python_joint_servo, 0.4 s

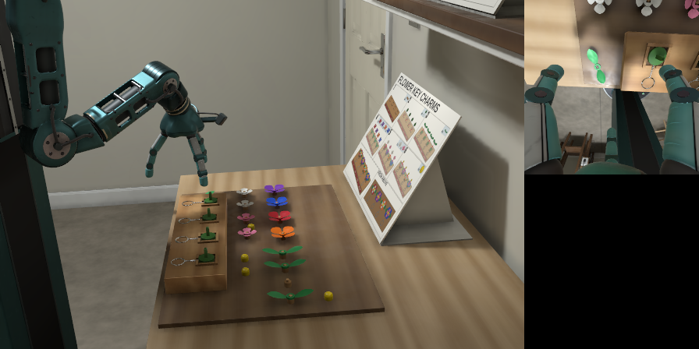R joints -50 -13 127 19 -78 155, 226 234 100, -3 1 -100, -22 -98 0, 148, tips 0 -84 153, 73 42 153, -73 42 152. Torso joints 761. Base. Camera 707 -1031 592, -21 91 -36, 98 21 -5
arm.servo_j([-0.874, -0.221, 2.213, 0.330, -1.367, 2.710])
arm.gripper.move(0.148)
arm.move_thumb(0.000, -0.084, 0.153)
arm.move_index(0.073, 0.042, 0.153)
arm.move_middle(-0.073, 0.042, 0.152)
torso.move(0.761)
base.move(0.000, 0.000, 0.000)

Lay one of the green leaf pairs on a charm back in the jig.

arm.servo_j([-1.149, -0.132, 2.009, 0.275, -1.211, 2.800])
arm.move_index(0.073, 0.043, 0.153)
